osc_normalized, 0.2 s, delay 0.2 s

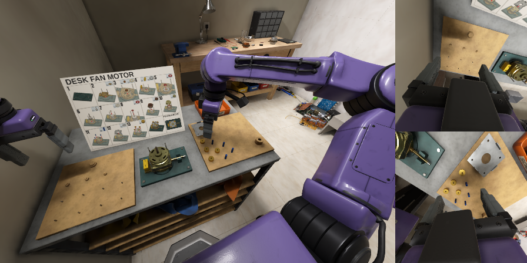R 434 -217 139, 0 1 -100, 76 -65 0, 89. L 478 269 178, 0 0 -100, 0 -100 0, 94. Base. Head -23 46. Camera 124 -32 477, 64 -27 -72, -39 -92 0

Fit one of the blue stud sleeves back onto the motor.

[0.001, -0.001, -0.064, -0.003, 0.002, -0.027, -0.90, 0.000, 0.000, 0.000, 0.000, 0.000, 0.000, -1.00, 0.000, 0.000, 0.000, 0.000, 0.000]
